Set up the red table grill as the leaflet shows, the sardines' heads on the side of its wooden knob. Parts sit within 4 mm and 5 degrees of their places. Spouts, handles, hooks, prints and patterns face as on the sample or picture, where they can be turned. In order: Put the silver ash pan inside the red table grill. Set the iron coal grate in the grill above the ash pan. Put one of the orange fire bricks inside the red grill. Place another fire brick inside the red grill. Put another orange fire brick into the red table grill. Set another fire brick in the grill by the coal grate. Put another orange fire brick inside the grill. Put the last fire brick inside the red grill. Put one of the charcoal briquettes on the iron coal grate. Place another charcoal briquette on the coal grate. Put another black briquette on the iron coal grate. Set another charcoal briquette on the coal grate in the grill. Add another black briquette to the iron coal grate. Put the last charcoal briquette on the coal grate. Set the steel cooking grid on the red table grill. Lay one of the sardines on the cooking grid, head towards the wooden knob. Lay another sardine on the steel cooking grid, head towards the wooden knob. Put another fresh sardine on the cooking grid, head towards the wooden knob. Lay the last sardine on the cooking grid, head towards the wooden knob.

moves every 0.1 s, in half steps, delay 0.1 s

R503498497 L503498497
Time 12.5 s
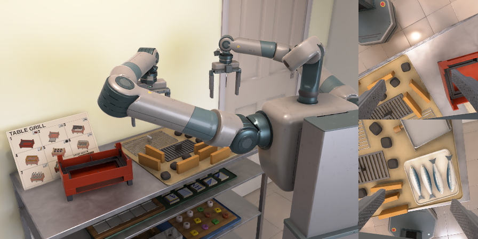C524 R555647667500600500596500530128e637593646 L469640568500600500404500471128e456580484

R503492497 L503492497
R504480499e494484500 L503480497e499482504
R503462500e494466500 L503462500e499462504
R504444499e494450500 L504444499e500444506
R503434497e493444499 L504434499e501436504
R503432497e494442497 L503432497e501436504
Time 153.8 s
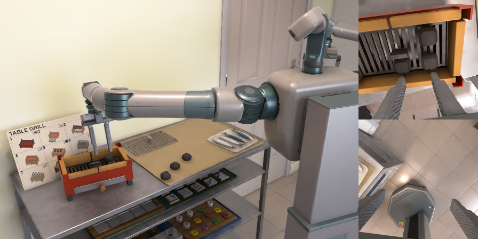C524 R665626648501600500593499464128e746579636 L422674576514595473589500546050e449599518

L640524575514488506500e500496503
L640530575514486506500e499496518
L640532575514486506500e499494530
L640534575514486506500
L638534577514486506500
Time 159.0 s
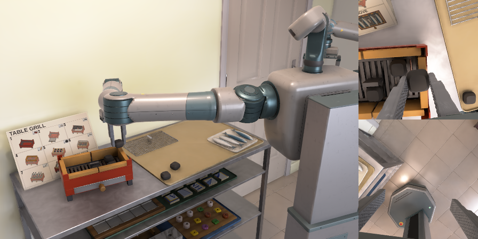C524 R665626649500600500593500464128e746579636 L421675590501600500588499547041e450601511

Re499502501 L369508447500510503500e499496513
L391550456500508503500e497498525
L422580470500506503500
L456590482
L482580493
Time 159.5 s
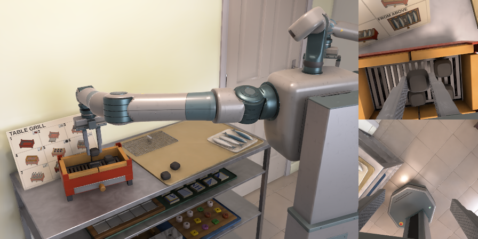C524 R665626649500600500593500464128e746579636 L402686583501600500590499543041e449601514

L497558497
L501538499
L501520499
hold
L503500500
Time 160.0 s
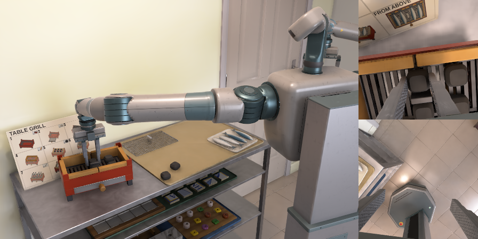C524 R665626648500600500593500464128e746579636 L401694583500600500590500543041e449603516

hold
hold
L503498500500500500510
L501498499500500500509
hold
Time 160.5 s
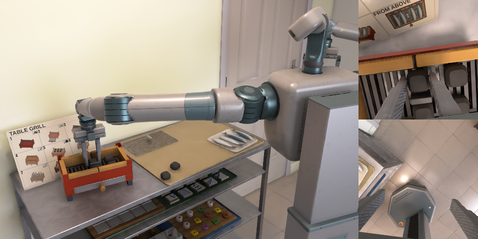C524 R665626649501600500593500464128e746579636 L401695583500600500590500543050e449603516

L503498497
L504484499
L504462499
L517436503
L545416509500496500500
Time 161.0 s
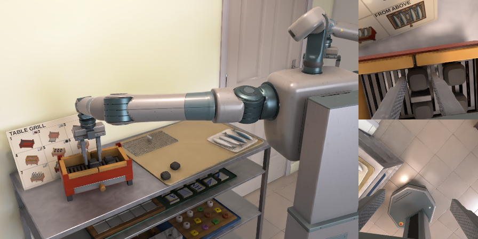C524 R665626649501600500593499464128e746579636 L403688583500600500590500543050e449602515

L585420517500492500500
L620442524500486500500
L644472529500482500500
L655496531500480500500
L661510531499478499500
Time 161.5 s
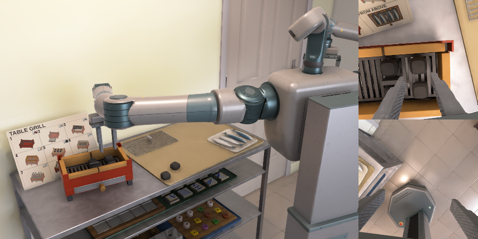C524 R665626648501600500593499464128e746579636 L429680589499600500585501553050e450602507

L663516533500478497500
L663520533500478497500e497490528
L663522533500478497500e496484541
L663526533500478497503e493482561
L661530531500478497500e493486575
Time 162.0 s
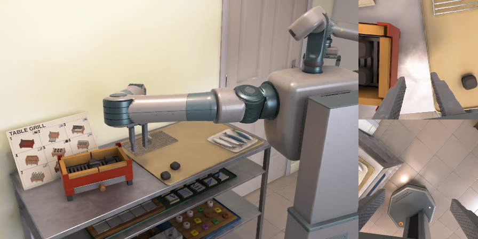C524 R665626649501600500593499464128e746579636 L459684596499600500576501565050e450601512

L658538531500478497500e494486590
L654548530500478497500e497492605
L633560526500482497500e500498605
L600570519e501510589
L564568510e504514569
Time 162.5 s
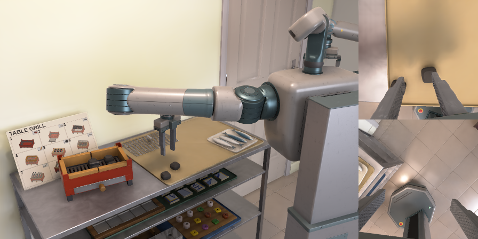C524 R665626649500600500593500464128e746579636 L488694602499600500566501575053e449599532

L533554504501498499500
L513536499
hold
hold
hold
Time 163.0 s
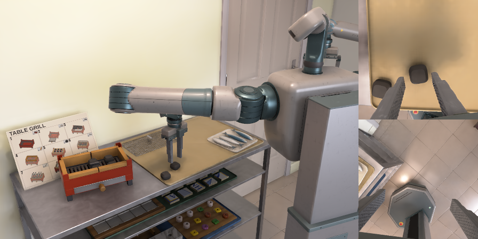C524 R665626649500600500593500464128e746579636 L492702603500600500566500575053e449602537

hold
L500512500
L500524500500498500500
L500538500
L500544500
L501540499
